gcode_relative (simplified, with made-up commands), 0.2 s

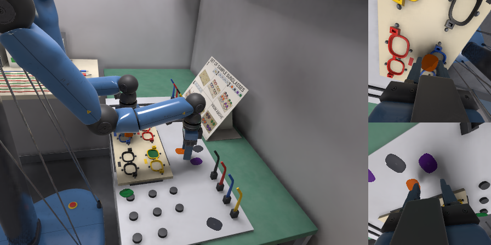R 578 -160 856, -1 0 -100, -24 -97 0, 54. L 368 9 853, 1 0 -100, -98 -20 -1, 40. Base. Camera 253 -875 1503, 32 78 -54, 95 -30 13

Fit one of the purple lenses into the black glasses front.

T1 G91 G1 X21.1 Y-7.0 Z-0.7 A0.1 B-0.1 C12.5 S53.5
T2 G91 G1 X-11.6 Y-3.1 Z-0.4 A-0.1 B0.1 C0.5 S1.0
